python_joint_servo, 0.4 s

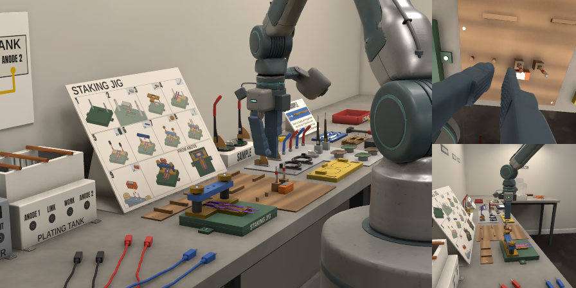R joints 13 32 103 0 45 153, 562 -121 98, 0 0 -100, 25 -97 0, 15. Torso joints 139. Base. Camera -688 866 454, 81 -55 -21, -56 -83 -1
arm.servo_j([0.223, 0.561, 1.793, -0.001, 0.785, 2.666])
arm.gripper.move(0.015)
torso.move(0.139)
base.move(0.000, 0.000, 0.000)

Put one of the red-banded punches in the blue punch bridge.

arm.servo_j([0.280, 0.627, 1.736, 0.004, 0.780, 2.686])
